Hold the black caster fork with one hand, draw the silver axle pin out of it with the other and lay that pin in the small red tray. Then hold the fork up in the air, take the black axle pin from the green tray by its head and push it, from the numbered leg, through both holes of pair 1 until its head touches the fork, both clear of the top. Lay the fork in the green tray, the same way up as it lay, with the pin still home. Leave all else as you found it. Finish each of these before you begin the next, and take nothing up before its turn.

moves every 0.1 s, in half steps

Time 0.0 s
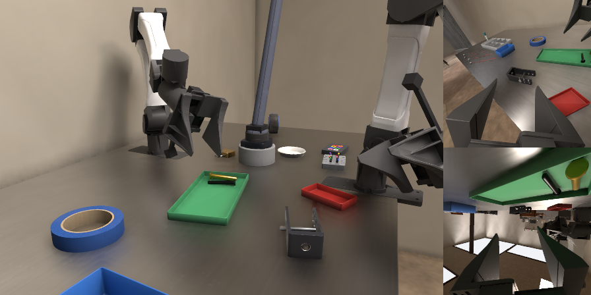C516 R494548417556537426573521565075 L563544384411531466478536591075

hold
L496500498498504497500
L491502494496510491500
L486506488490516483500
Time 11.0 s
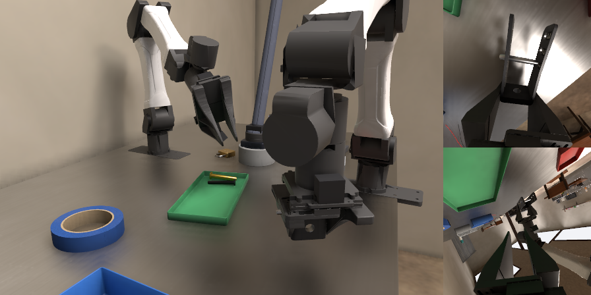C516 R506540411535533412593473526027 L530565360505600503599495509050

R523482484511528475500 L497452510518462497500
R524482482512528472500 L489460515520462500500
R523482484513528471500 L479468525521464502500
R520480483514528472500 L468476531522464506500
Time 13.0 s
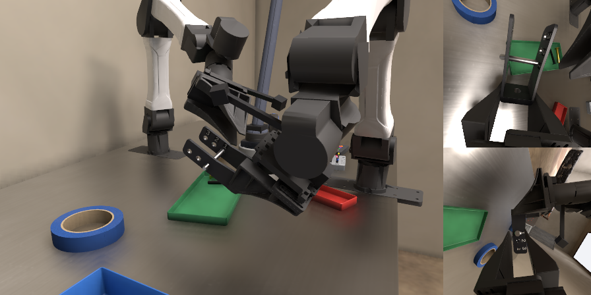C516 R508534391498552415542423452027 L506551376463579549548472583050

L494486505
R499504498
R495504494
R491506487502498499500
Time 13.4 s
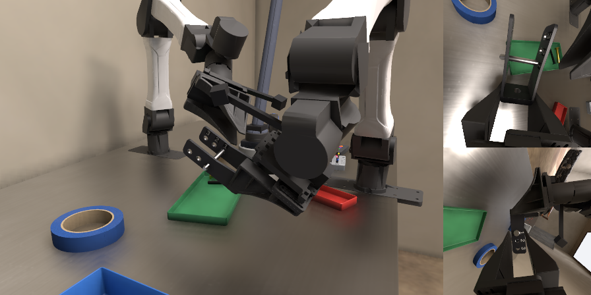C516 R508534391498552414541422452027 L506551376463579549548472583050

R485512479504498499500
R481514474504498499500
R481510474
R484506477502498499500
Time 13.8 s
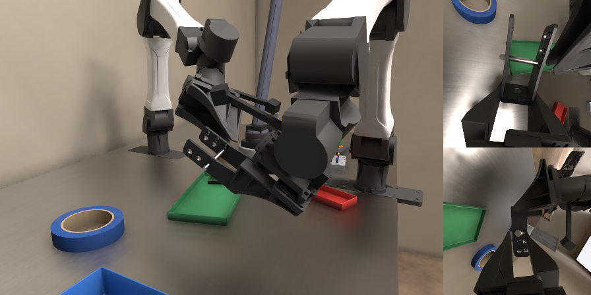C516 R504536387499554416541424451027 L506551376464579549548471583050

R486502481
R490500483
R495500489
R495500489
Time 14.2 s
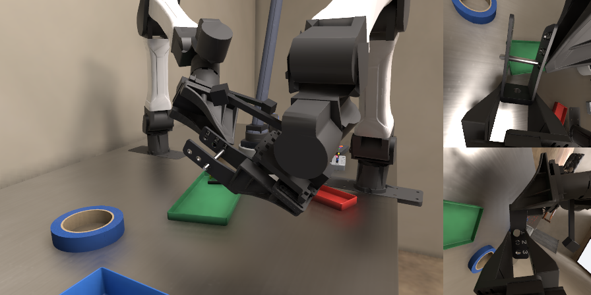C516 R503536384501554416542424451027 L506551376463579549548471583050

hold
hold
hold
R491500491498504501497
hold
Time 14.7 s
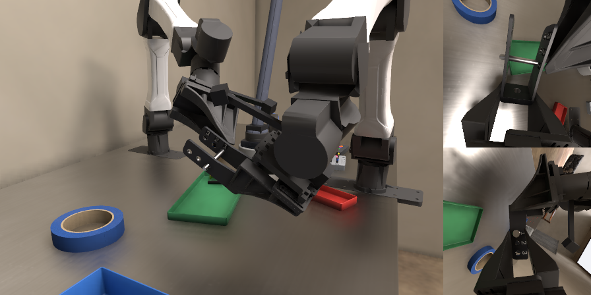C516 R503536384501554416542423451024 L506551376463579548548471583050

R491502491498504501497
hold
R491500491500504500497
hold
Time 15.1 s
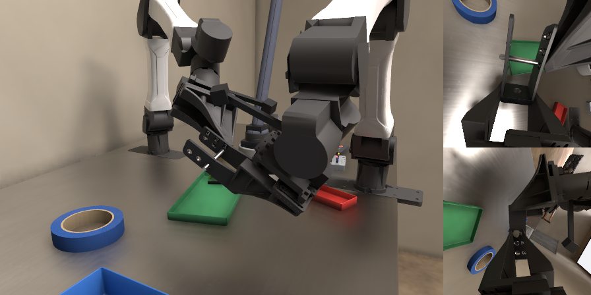C516 R503536384501555416541423451018 L506551376463579548548472583050

R493502493498504501497
hold
R491500491498504501497
hold
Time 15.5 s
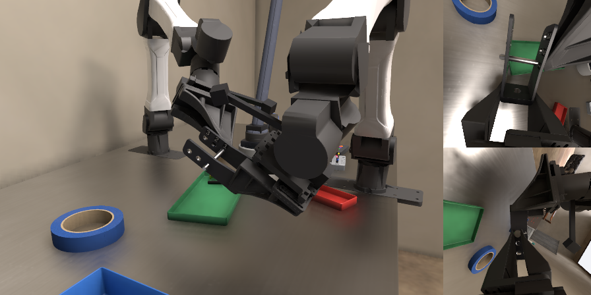C516 R502537384501555417542424450013 L506551376463579549548471583050

R493498490497504500497
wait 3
R501498502500502500500
R512498513502500499500
R514496522502500499500
R522494534502498499500
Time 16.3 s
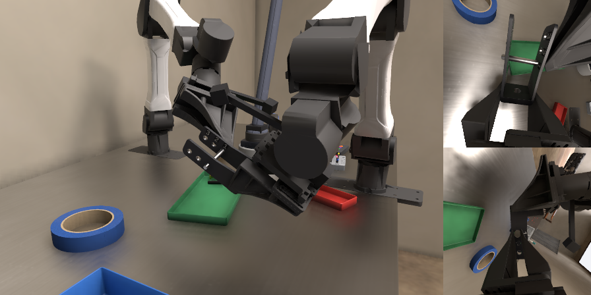C516 R504536386501555417541424450013 L506551376463579549548471583050

R527492544
R532488551
R531488554
R530488555
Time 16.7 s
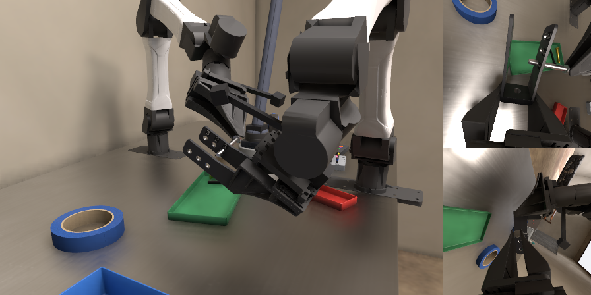C516 R510534395502555417541424450013 L506551376463579549548471583050

R524488547500500500500
R516488535
R507488520
hold
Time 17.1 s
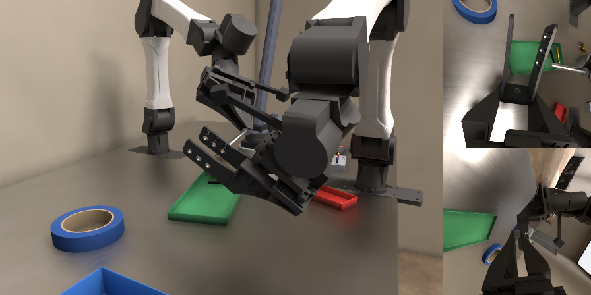C516 R513532401502556417542424450013 L506551376463579548548471583050

hold
hold
R510500503498492504500
R522506504499484508500
R534510505498476511500
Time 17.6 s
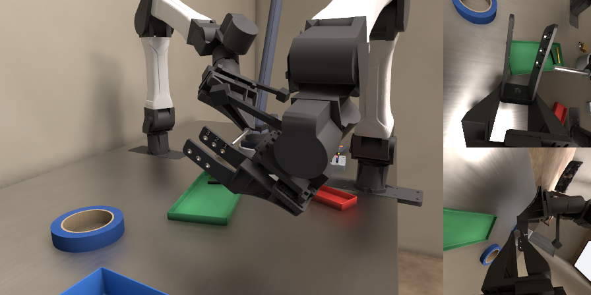C516 R515533402505556417546425452013 L506551376463579549548471583050

R540514508499468516500
R546514509498464518500
R547514510498464518500
R547514510497462517500
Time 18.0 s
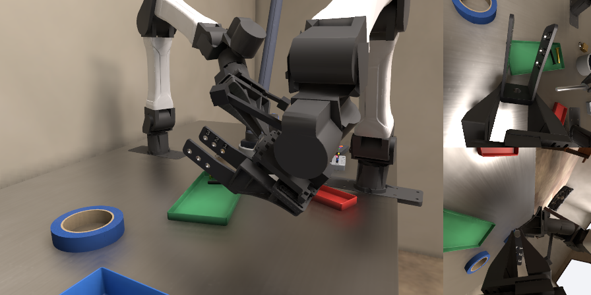C516 R523537405516558420565433465013 L506551376463579549548471583050

R547514510497462517500
R546514509498462518500
R547514508500462520500
R546514509500462520500
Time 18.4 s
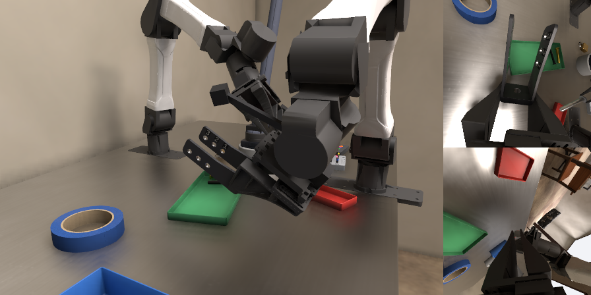C516 R531541407529561426580443484013 L506551376463579549548471583050

R544514510498464518500
R544516513498462518500
R548518515500462520500
R548518515500462520500
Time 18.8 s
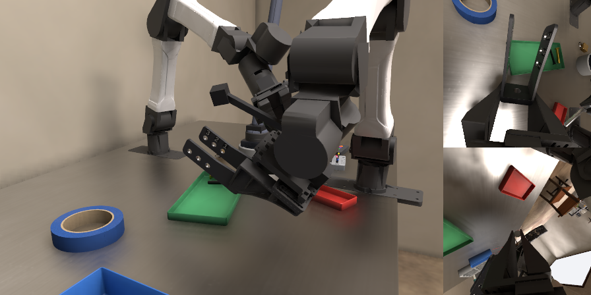C516 R540544410538565434589454506013 L506551376463579549548471583050

R547518513501462519500
R545516514501462519500
R542516514498464518500
R535524514498462518500
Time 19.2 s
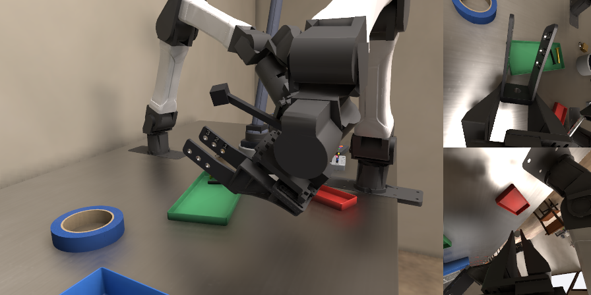C516 R548547412545570444590466529013 L506551376463579549548472583050

R527532510500464520500
R515540504501468519500
R506542498501474514500
R503540500500480510500
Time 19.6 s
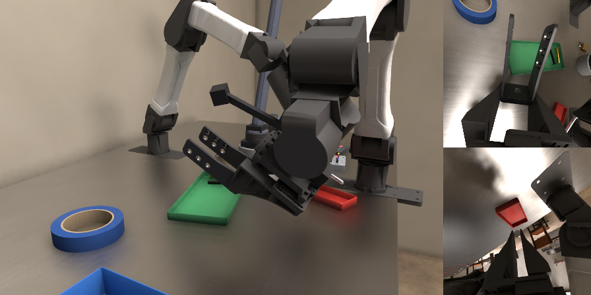C516 R551555413546576454585477548013 L506551376463579549548471583050

R502532499
R500518497500496500500
R499510498500498500497
hold
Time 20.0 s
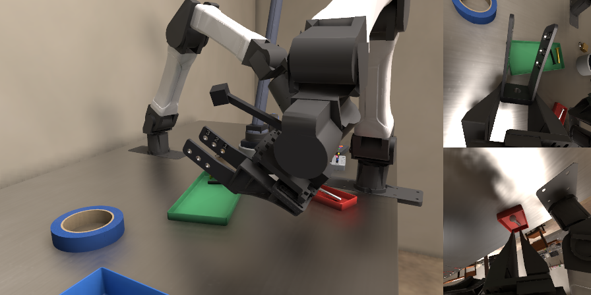C516 R551558413547576456583479552010 L506551376463579549548471583050

R497510500
hold
hold
R497508500501500502497
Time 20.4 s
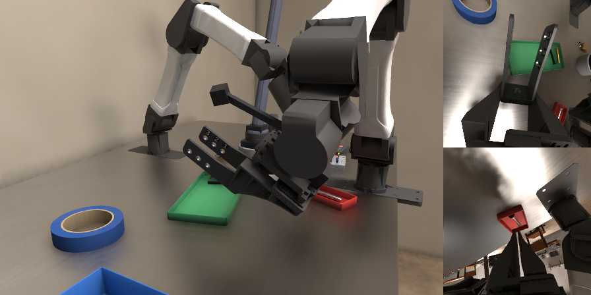C516 R551558413547576456582479552005 L506551376463579549548472583050

hold
hold
hold
R505508496501498502521 L500500500500500500500
R509518491505494504500
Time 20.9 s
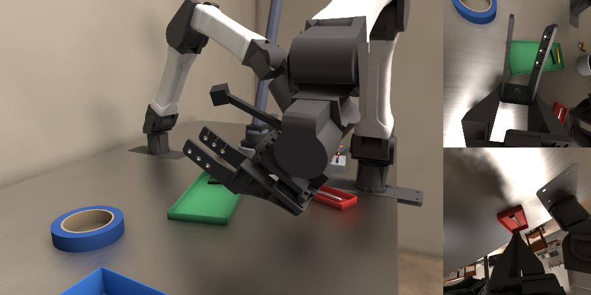C516 R552558414548577457582479553013 L507551376464580548548471583050

R512528482509492506500
R518532484509490506500
R517532485506492505500
R510530490
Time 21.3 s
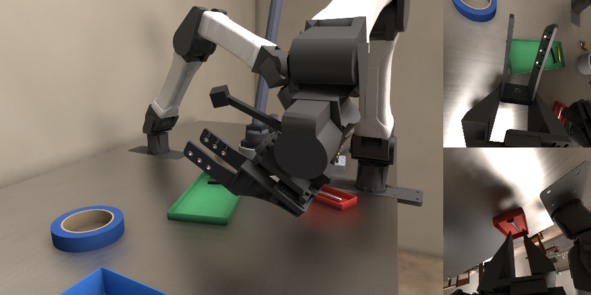C516 R555564410547580463580479556021 L507552376465580548548471583050

R504528495504498502500
R500528497
R500522497
R499514498
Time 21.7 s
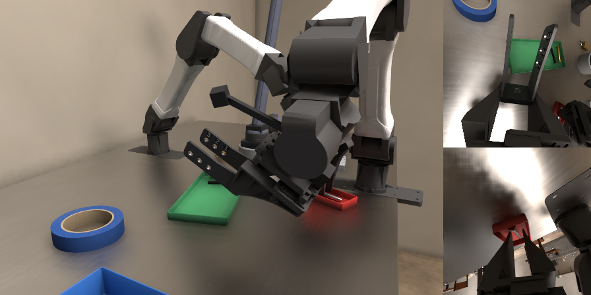C516 R556567410547581464580479557021 L507552376465580548548471583050

R497516500
hold
R495516504501500502497
hold
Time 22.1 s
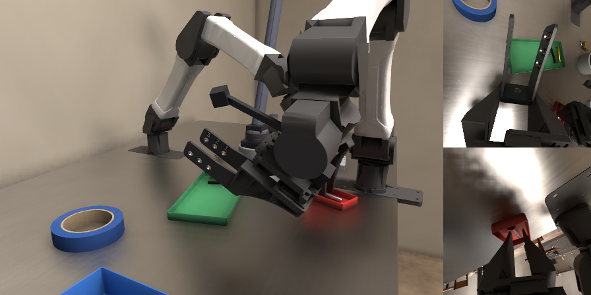C516 R556567410548580464579479557021 L507552376465580548548471583050

R493518500
hold
R494516502502498503497
R494516502502498503497
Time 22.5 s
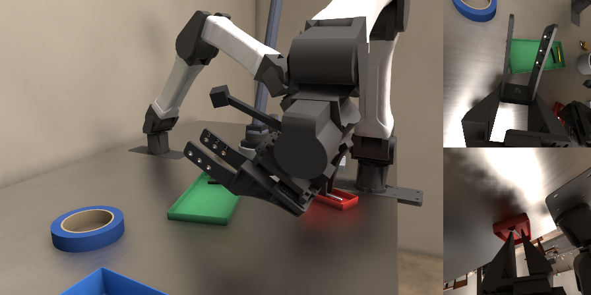C516 R556567410548580463579479557015 L507552376465580548548471583050

R495516504502500503497
R497516502504500502497
R493516500504502502497
R497514502502500503497
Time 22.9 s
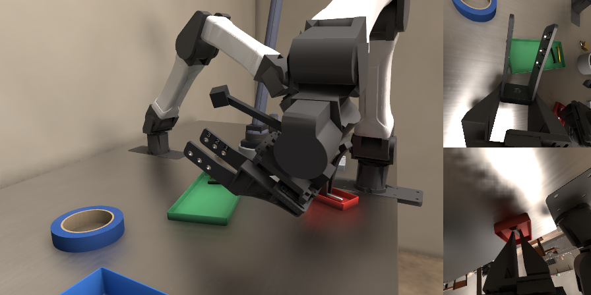C516 R556567410548580464579479557008 L507552376465580548548471583050

R495516504
R493514500502500503497
hold
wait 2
R497504502
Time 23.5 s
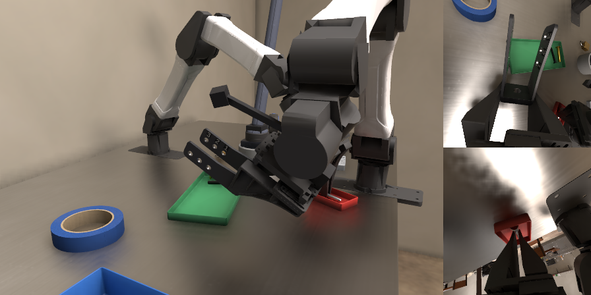C516 R556568410548580464579479557007 L507552376465580548548471583050

R495496504
R496488501501502502500
R500480500
R500474497
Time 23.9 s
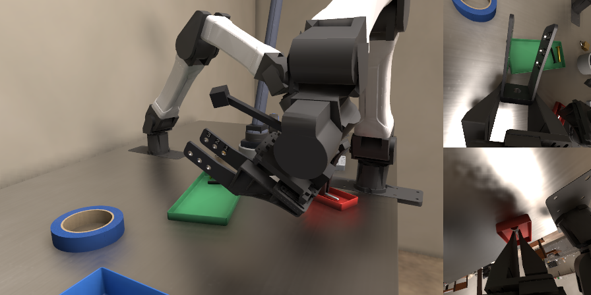C516 R555567411546581465580479557007 L507552376465580548548471583050

R502474496
R501478494498500497500
hold
hold
R506490498
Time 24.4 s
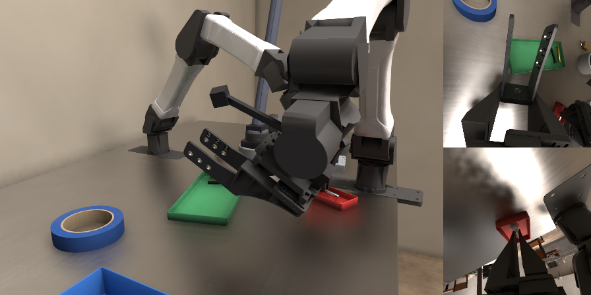C516 R555566411546582465580479557007 L507552376465580548548471583050

R508496497
R507498493495500496500
R508502494
R508506497496498498500
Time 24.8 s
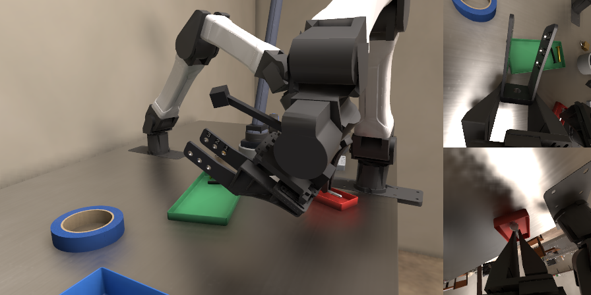C516 R556565410547580464579479557007 L507552376465580548548471583050

R507508500499498498513
hold
hold
hold
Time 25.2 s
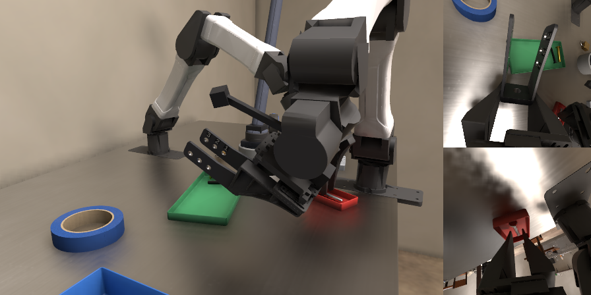C516 R556566409548580463579479558020 L507552376465580548548471583050

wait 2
R504484502500498500500
R502460503500496503507
R495450504500492507500
R495462504500492507500
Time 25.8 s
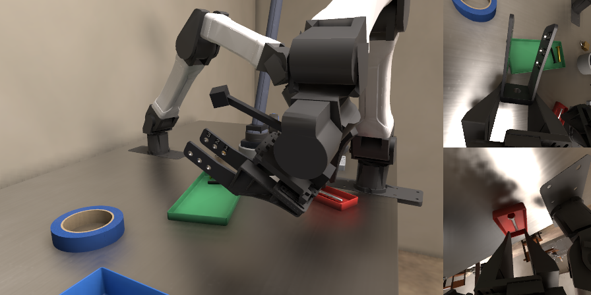C516 R556561409547581465578481559027 L507552376465580548548471583050

R501478504500494503500
hold
hold
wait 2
R485498506501494504500
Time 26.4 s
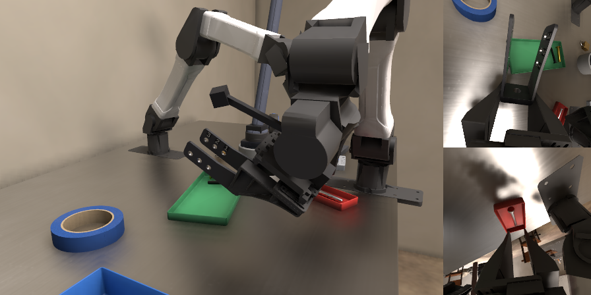C516 R556558410546582465577482561027 L507552376465580548548471583050

R467496512501488509500
R450496524502478516500
R436496527504472522500
R427494528505470524500
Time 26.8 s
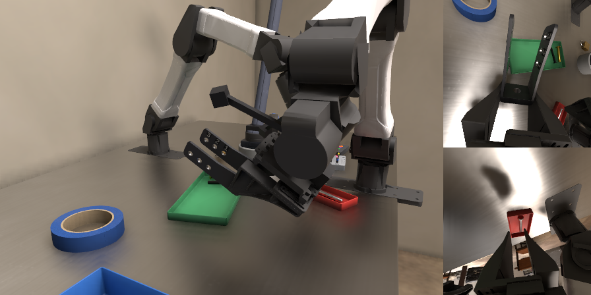C516 R547559413542587472570489571027 L507552376465580548548471583050

R423492531505470524500
R420490533503468525500
R421492530503468525500
R422494529503468525500
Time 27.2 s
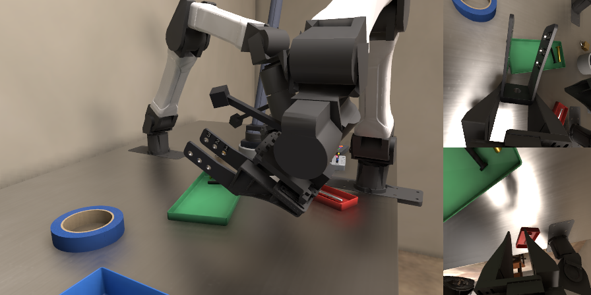C516 R532558419531594483554498584027 L507552376465580548548471583050

R423496526503470525500
R421498530503468525500
R425498532503470525500
R437504528504472522500
